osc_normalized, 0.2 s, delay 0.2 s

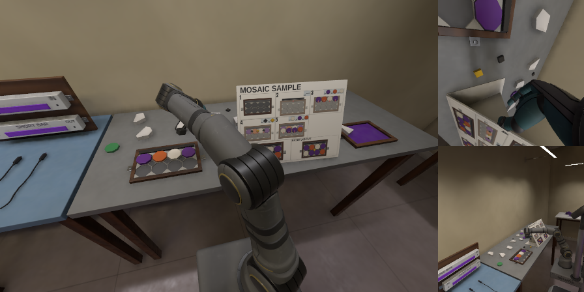R 475 30 992, -32 -84 -44, 86 -7 -50, 16, tips 12 19 104, 13 59 105, 5 36 62. Base. Head -12 44. Camera 20 142 1345, 70 -15 -69, -21 -98 0

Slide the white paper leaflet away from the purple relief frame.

[-0.014, -0.140, -0.002, 0.000, 0.000, 0.000, 0.60, 0.000, 0.000, 0.000, 0.000, 0.000, 0.000, 0.000, 0.000, 0.000, 0.000, 0.000, 0.000, 0.000, 0.000]
